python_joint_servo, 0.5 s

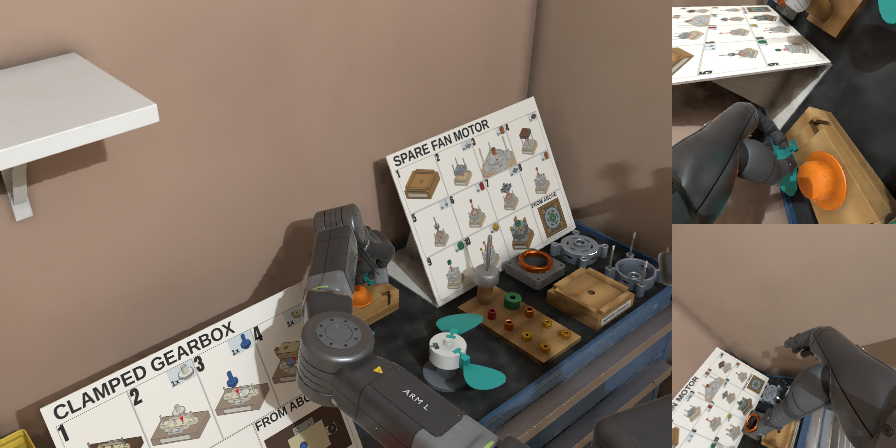R joints 20 111 50 133 -92 92 -40, 331 -308 376, 83 35 -43, 38 -92 -1, 96, tips 15 -12 123, 21 106 124, 4 106 125, -13 107 122, -28 104 102. L joints 103 29 -98 55 115 -52 -60, 693 167 48, 36 12 -92, -30 95 0, 1, tips 15 -35 124, 16 -58 126, 6 -44 72, -10 -40 64, -21 -39 57. Torso joints 262. Base. Camera -369 597 886, 80 -28 -53, -35 -94 -3
right.servo_j([0.356, 1.942, 0.864, 2.317, -1.600, 1.606, -0.698])
right.gripper.move(0.096)
right.move_thumb(0.015, -0.012, 0.123)
right.move_index(0.021, 0.106, 0.124)
right.move_middle(0.004, 0.106, 0.125)
right.move_ring(-0.013, 0.107, 0.122)
right.move_little(-0.028, 0.104, 0.102)
left.servo_j([1.793, 0.502, -1.709, 0.960, 2.009, -0.908, -1.039])
left.gripper.move(0.001)
left.move_thumb(0.015, -0.035, 0.124)
left.move_index(0.016, -0.058, 0.126)
left.move_middle(0.006, -0.044, 0.072)
left.move_ring(-0.010, -0.040, 0.064)
left.move_little(-0.021, -0.039, 0.057)
torso.move(0.262)
base.move(0.000, 0.000, 0.000)

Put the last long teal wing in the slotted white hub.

right.servo_j([0.357, 1.942, 0.865, 2.317, -1.599, 1.607, -0.698])
left.servo_j([1.928, 0.526, -1.749, 1.042, 1.984, -0.947, -0.882])
left.gripper.move(0.000)
left.move_thumb(0.016, -0.047, 0.120)
left.move_index(0.018, -0.045, 0.121)
left.move_middle(0.006, -0.044, 0.066)
left.move_ring(-0.010, -0.040, 0.058)
left.move_little(-0.020, -0.039, 0.053)
